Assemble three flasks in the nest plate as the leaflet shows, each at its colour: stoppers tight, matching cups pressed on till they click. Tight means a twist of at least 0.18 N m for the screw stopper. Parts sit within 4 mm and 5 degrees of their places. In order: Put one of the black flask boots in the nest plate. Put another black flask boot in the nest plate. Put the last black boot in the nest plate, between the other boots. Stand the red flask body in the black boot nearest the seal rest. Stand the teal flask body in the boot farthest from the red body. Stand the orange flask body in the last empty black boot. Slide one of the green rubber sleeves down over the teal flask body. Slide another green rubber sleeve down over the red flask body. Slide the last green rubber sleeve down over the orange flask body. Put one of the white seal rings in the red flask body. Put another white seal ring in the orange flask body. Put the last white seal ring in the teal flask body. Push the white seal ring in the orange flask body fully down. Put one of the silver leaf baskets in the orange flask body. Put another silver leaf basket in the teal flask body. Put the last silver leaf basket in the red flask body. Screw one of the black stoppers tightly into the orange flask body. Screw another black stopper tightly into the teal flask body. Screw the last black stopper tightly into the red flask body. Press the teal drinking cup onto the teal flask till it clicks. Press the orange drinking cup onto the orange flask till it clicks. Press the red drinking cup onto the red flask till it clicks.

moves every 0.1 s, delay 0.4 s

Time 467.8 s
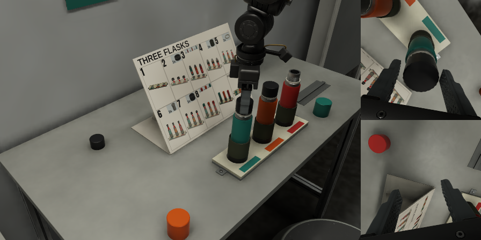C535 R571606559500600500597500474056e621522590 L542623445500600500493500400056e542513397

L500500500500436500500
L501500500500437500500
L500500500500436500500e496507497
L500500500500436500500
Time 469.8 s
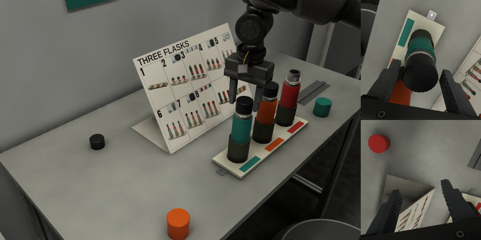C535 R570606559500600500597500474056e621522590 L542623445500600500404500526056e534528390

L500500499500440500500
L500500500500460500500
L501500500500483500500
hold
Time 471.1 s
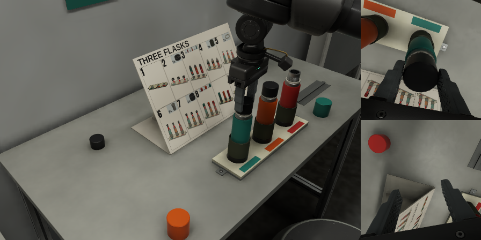C535 R570606559500600500597500474056e621522590 L542623445500600500435500424042e533532389

L500503500
L500503499500513500500
L500504499500536500500e501496501
L500504499500555500500e502494501
L500504500500564500500e502494502
L500504500500565500500e502495502
L499504500500565499500e502495503
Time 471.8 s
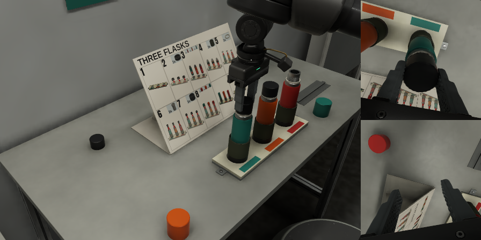C535 R571606559500600500597500474056e621522590 L542623445500600500415500447042e533531389

L499504499500565499500e502495502
L500504499500565500500e502495502
L500504499500564500500e502495503
L500504499500564500500e502495503
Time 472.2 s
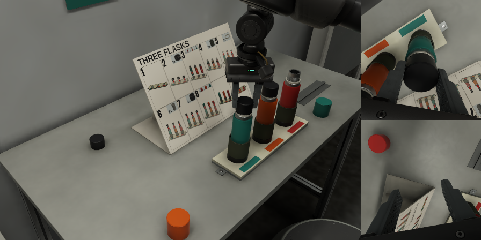C535 R571606559500600500597500474056e621522590 L542623445500600500406500533042e534528390

L500504499500565500500e502495503
L500504499500566500500e502495503
L500504500500566500500e503495504
L500504499500565500500e503495504
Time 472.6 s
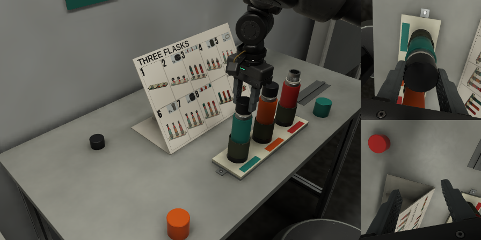C535 R571606559500600500597500474056e621522590 L542623445500600500454500589042e535525391

L500504499500564500500e503495504
L499504499500564500500e502495503
L499504500500565500500e503495504
L499504500500565500500e503495504
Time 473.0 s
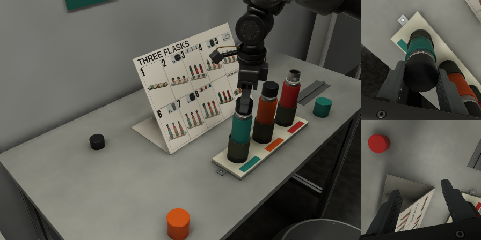C535 R571606559500600500597500474056e621523590 L543623445500600500551500586042e536522392

L500504500500565500500e503495504
L500504499500564500500e503495504
L500504499500565500500e503495504
L499504499500564500500e503495504
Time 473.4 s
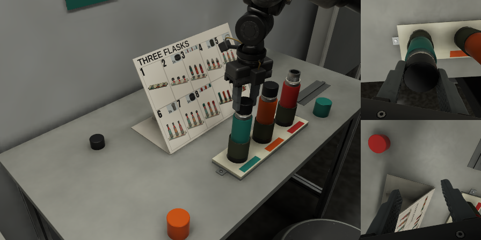C535 R571606559500600500597500474056e621523590 L542623445500600500597500526042e538519393

L499504499500565500500e503495505
L500504500500565500500e503495505
L500504500500564500500e504494507
L500504500500565500500
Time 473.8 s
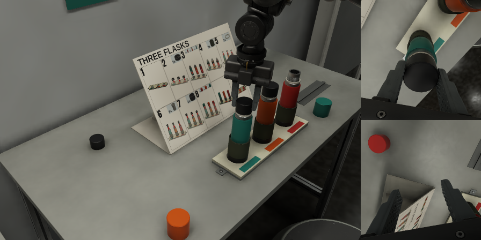C535 R571606559500600500597500474056e621523590 L542623445500600500574500433042e539517395

L499503499500552500500
L500501500500529500500
L499500500500510500514
hold
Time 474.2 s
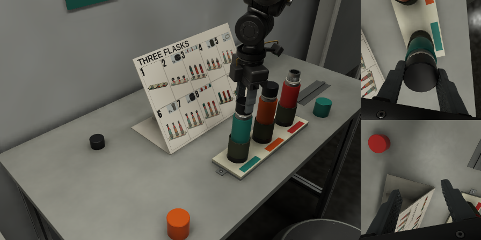C535 R571606559500600500597500474056e621522590 L543623445500600500497500400042e541514397

hold
hold
hold
hold
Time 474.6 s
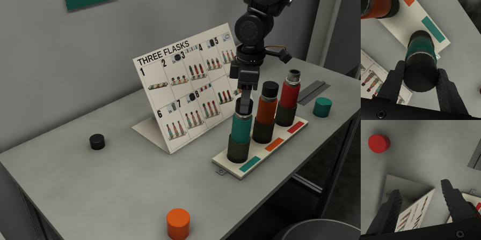C535 R570606559500600500597500474056e621522590 L542623445500600500481500402043e542513398

L501500499500488500500
L501500499500466500500
L500500500500449500500
L499500500500442500500e496506496
L500500500500441500500
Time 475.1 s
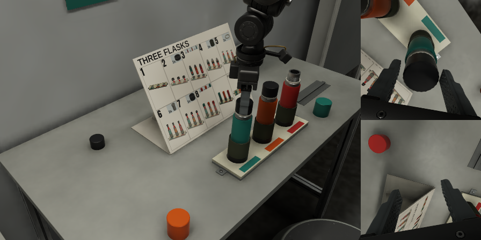C535 R570606559500600500597500474056e621522590 L542623445500600500486500401056e542513397

L500500500500441500500
L501500500500442500500e496506496
L500500499500442500500
L500500500500441500500
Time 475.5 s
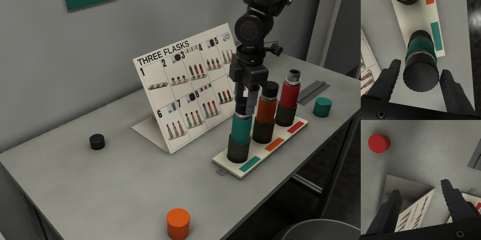C535 R570606559500600500597500474056e621522590 L542623445500600500548500412056e540516396

L500500500500441500500e497506497
L500500500500441500500
L501500499500442500500
L501500500500442500500
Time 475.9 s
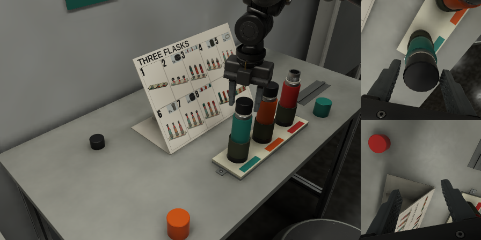C535 R570606559500600500597500474056e621522590 L542623445500600500597500474056e538519394

L500500500500442500500e498505499
L499500500500454500500
L500500500499475500500
L501500500500492500500
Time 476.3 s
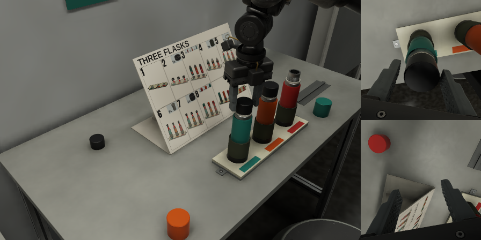C535 R571606559500600500597500474056e621522590 L542623445500600500585500553056e537521392

hold
hold
L500500499500501500476
hold
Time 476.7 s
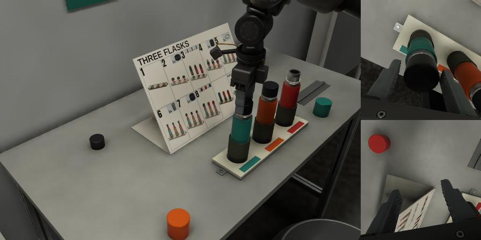C535 R570606559500600500597500474056e621522590 L542623445500600500547500588056e536522392

L500500500
hold
hold
hold
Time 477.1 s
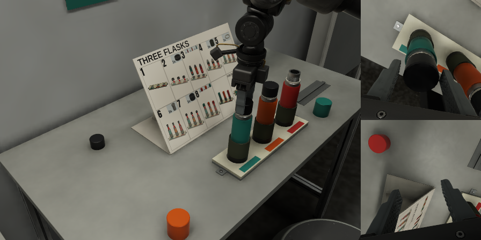C535 R570606559500600500597500474056e621522590 L542623445500600500548500588055e536522392

hold
L500502500
L500504500500503500500
L500504500500520500500
L500505500500540500500
L499505500500552500500
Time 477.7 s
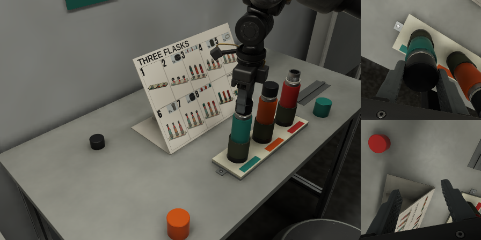C535 R570606559500600500597500474056e621522590 L542623445500600500548500588043e536522392

L499505500500555500500e502495503
L499505499500555500500e503494504
L500505500500556500500e503495505
L500505500500555500500e502496503
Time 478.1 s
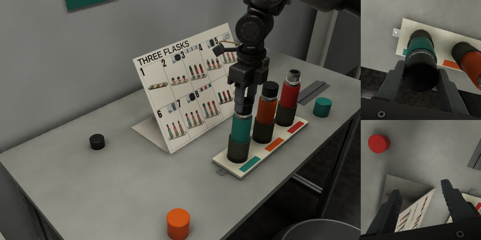C535 R571606559500600500597500474056e621522590 L542623445500600500581500559043e537521393

L499505500500555500500e502497503
L499505499501555500500e503496504
L499505499500554500500e502497504
L500509499500546500500e500501505
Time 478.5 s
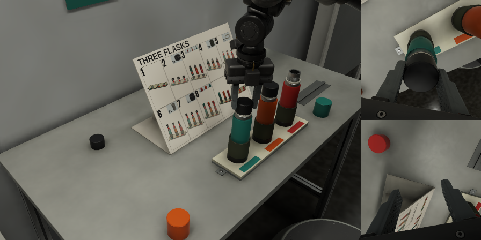C535 R571606559500600500597500474056e621522590 L542624445500600500598500479043e538518395

L499512500500535500500
L500513499500523500500
L499513499500515500500
L498501500500498500500
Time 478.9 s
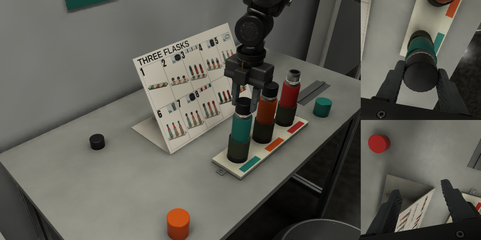C535 R571606559500600500597500474056e621522590 L542624445500600500563500423043e540516396

hold
hold
L500499500
hold
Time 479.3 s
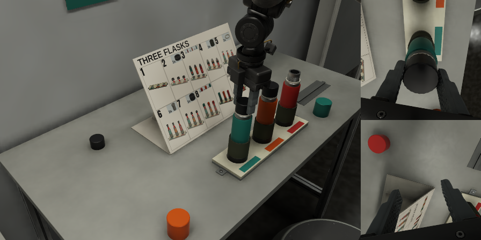C535 R571606559500600500597500474056e621522590 L542624445500600500552500415043e540516396

hold
L500499500
L500498500500500500513
L500497500
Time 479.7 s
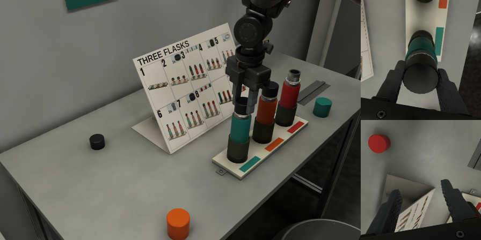C535 R571606559500600500597500474056e621522590 L542624445500600500556501417043e540516396

hold
hold
hold
hold
L500488500500500500506
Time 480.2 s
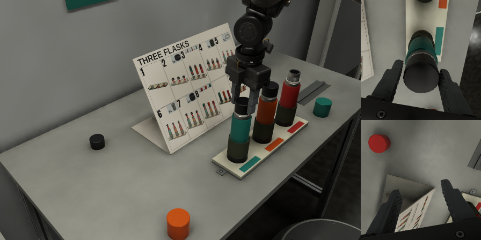C535 R571606559500600500597500474056e621522590 L542623446500600500556501417056e540516396

L501476500
L501470500
L501474499
L500483499
hold
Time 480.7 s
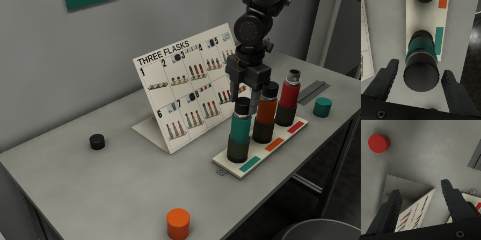C535 R570606559500600500597500474056e621522590 L542619446500600501556501417062e541513394

hold
hold
hold
B504500497
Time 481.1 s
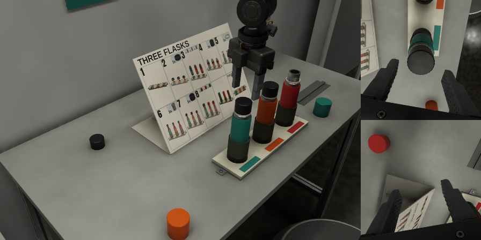C535 R571606559500600500597500474056e621522590 L542612445500600500556501417062e544508392

L500500500 B515500489
B531499476
R496502501 L495502502 B545498460
B555497450
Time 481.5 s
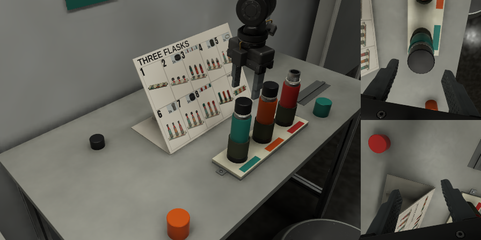C535 R570606559500600500597500474056e620522590 L542612445500600500556501417062e544508392

B559496448
R501501503 B558496450
B551496456
B539497467
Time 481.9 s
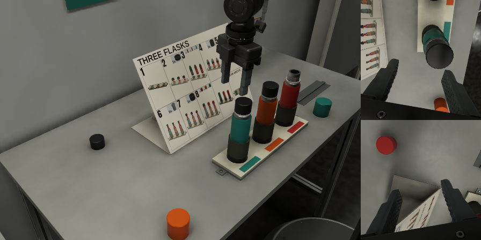C535 R564605566500600500595500469056e615522596 L529612454499600501552501414062e525508404

R501498497 B523497480
hold
L504498496
R503498497
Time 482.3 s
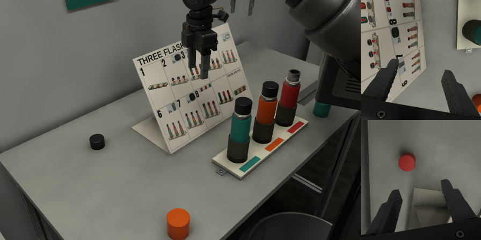C535 R558606583501600500591499458056e613523605 L509612477500600500541500409062e501508425

hold
hold
hold
hold
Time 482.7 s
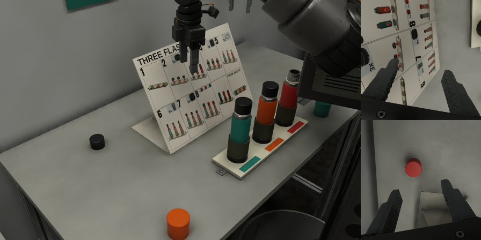C535 R558606586500600500589500455056e613522606 L507612480500600500538500408062e499508428

R501499499
L501499499
hold
hold
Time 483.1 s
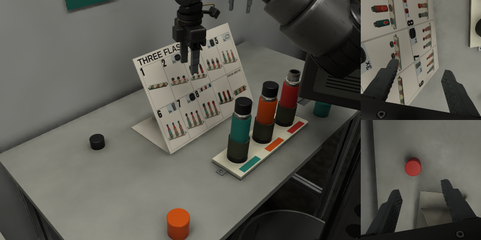C535 R557606586500600500590500456056e613522606 L507612480500600500539500408062e499508428

L488499489500487500500 B500500500
L476496477500474500500
L464495467500462500500
L457495464500456500500
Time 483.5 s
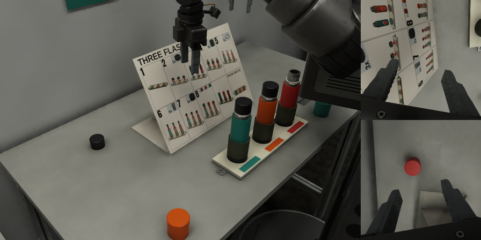C535 R557606585500600500590500456056e613522606 L507612480500600500539501408062e499508427

L454498468500453500500e490507464
L452502473500452500500
L451510479500452500500e484525477
L450519483500452500500
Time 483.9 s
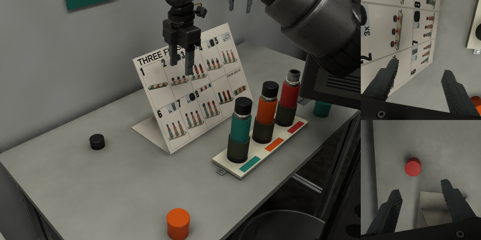C535 R557606586500600500590500456056e613522606 L497610471500600500570501429062e494510414

L451527487500454500500
L451533492500455500500
L454538497499459500500
L457543502499463501500
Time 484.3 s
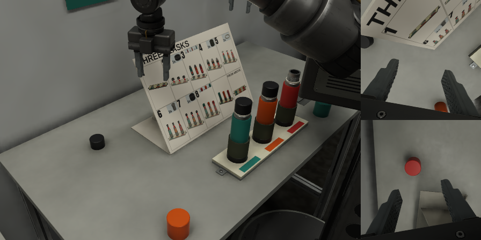C535 R557606586500600500590500456056e613522606 L475614460500600501600500496062e489518404

L462546505500468501500
L465549507500471501500e491552520
L466550508500472501500e495552527
L468549509500473501500
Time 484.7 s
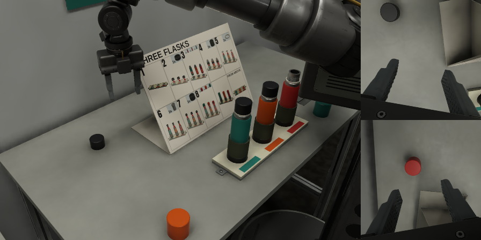C535 R557606585500600500590500456056e613522606 L456628458501600500585499552062e483533408

L471543510500477502500
L478533510500482501500
L487519507500490501500
L495507504
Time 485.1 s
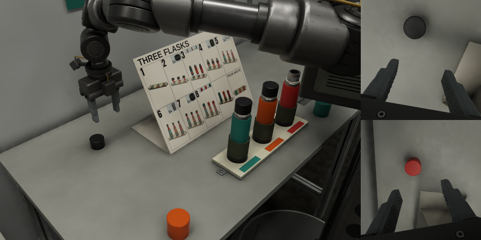C535 R557606585500600500590500456056e613523606 L442648460501600500558500582062e481553419

hold
hold
hold
L500514501
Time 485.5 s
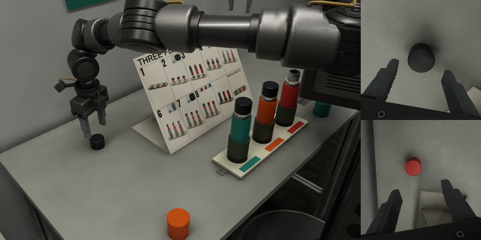C535 R557606586500600500590500456056e613522606 L436657462501600500543500590062e483563429

L501528500501500501500
L501533499
L500525499
L500514500
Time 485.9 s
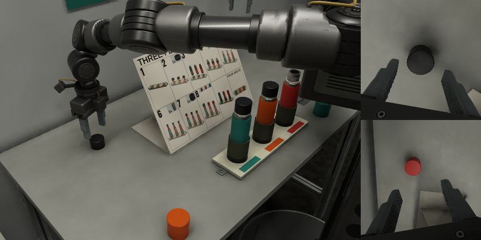C535 R557606585500600500590500456056e613522606 L436657463500600500543500590062e484564429

hold
L500500501
L500500501500500500470
L500500500
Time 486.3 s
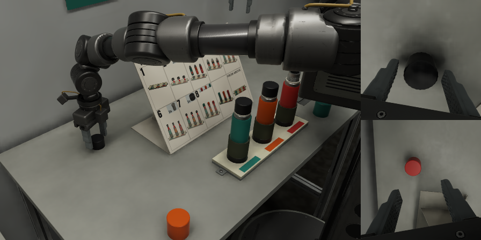C535 R557606585500600500590500456056e613523606 L437668462500600501543500590062e485572430

hold
hold
hold
hold
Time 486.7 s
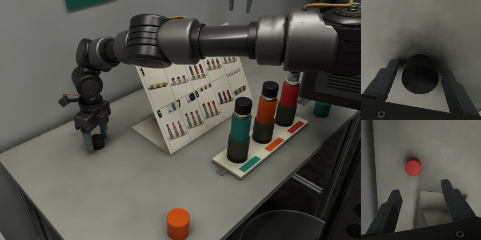C535 R557606586500600500590500456056e613523606 L437669463499600501543500590055e485572431

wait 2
L505486497500497500500
L512471494500494500500
L521458491500489500500
L530456488500486499500
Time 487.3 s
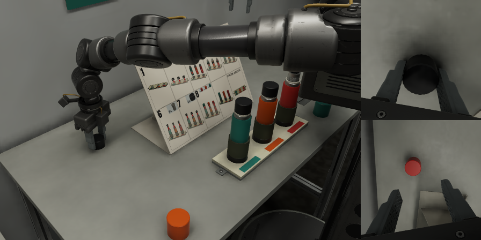C535 R557606586500600500590500456056e613523606 L437669462499600500543500590043e485572431

L534454487500483499500
L536454487500482499500
L535455489500481499500e501465468
L535455491500480499500e504458477
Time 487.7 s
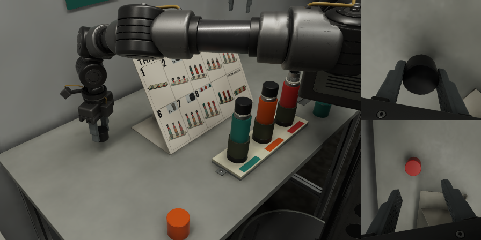C535 R557606585500600500590500456056e613523606 L444655459499600500531500595043e480560416

L539456493499478499500e506458482
L542459494499476499500e508460485
L548467497500472498500e508468489
L552475500500469498500e507476494
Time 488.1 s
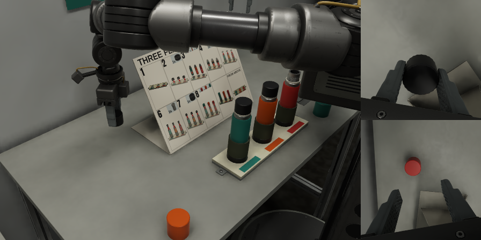C535 R557606585500600500590500456056e613523606 L458637455498600501506499600043e480546402

L555483507500466499500e506479505
L555488513499464499500e505481517
L554490521499462499500e504485527
L552491527500462498500e505490535
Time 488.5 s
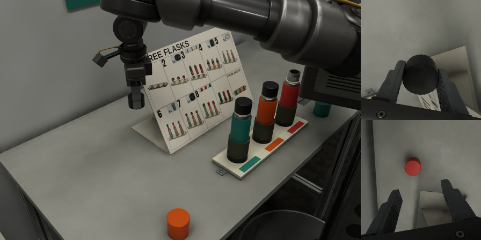C535 R557606585500600500590500456056e613523606 L478622454499600501464499593043e483533397

L548491533500463499500e506492542
L544491538500464499500e508493548
L540492542500466499500e511495552
L537492546500468499500
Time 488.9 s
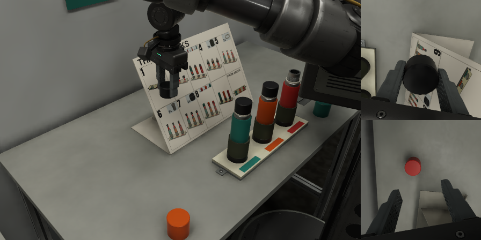C535 R557606586500600500590500456056e613522606 L499618462499600500423499563043e485527406

L533493549500469500500
L529493549500471500500e522492550
L523494543500476500500e524487542
L517495535501481500500e520490531
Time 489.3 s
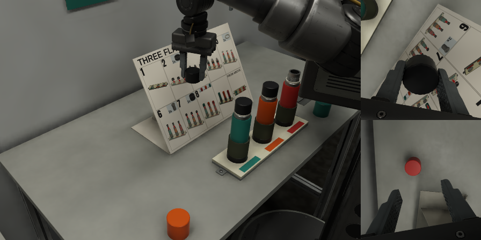C535 R557606585500600500590500456056e613522606 L513615477499600499404500528043e489524426

L509497519501489500500
L503499507
hold
hold
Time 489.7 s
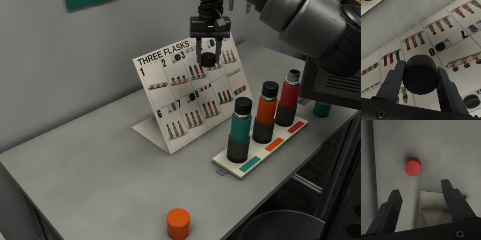C535 R557606586500600500590500456056e613522606 L523613496500600499400499491043e498521443

hold
B497500498
B487500492
B472500483
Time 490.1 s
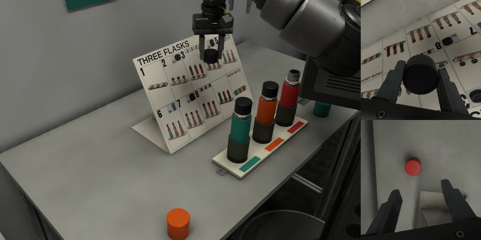C535 R557606585500600500590500456056e613522606 L523613496500600499401500490043e499521445

B458501474
R508497498 B447502466
B440502463
L503499500 B437502463
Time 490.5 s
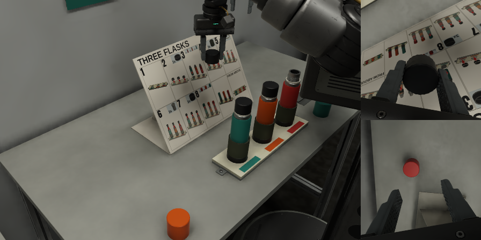C535 R563607585501600500589499454056e620522604 L527613496500600499400500491043e504521444

B438502464
B444502467
L498500499 B453502473
B465501480
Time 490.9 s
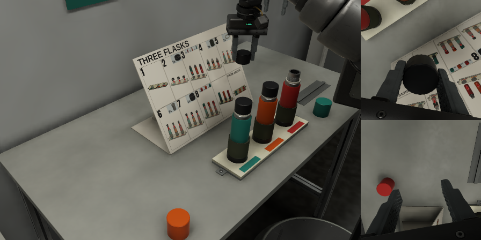C535 R599606578500600500584500446056e656523592 L555612493499600499400499501043e524521445

R497501501 B480501490
R495501501
hold
hold
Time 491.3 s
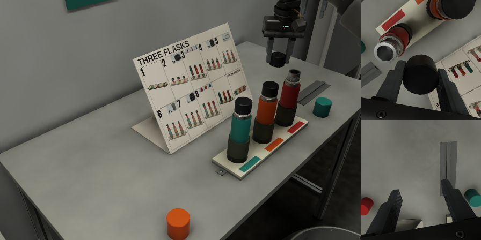C535 R628605570500600500579500439056e685523580 L577612489499600500400499510043e542521444

hold
L503498498
hold
hold
